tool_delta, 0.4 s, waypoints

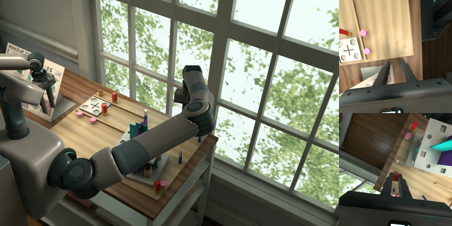R 133 1155 1314, -1 100 -8, -97 0 23, 19. L -537 1234 1485, 9 99 -6, -51 0 -86, 40. Base. Camera 1372, 3 64 77, 100 -5 0

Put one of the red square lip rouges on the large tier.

R580576460498501513494 L500500500 B500500500
